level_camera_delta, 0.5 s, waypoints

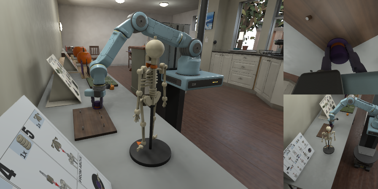R -220 334 819, 0 100 0, -100 0 8, 33. Camera 363, 1 31 95, 100 -2 0

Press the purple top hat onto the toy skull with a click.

R500473500500500500467
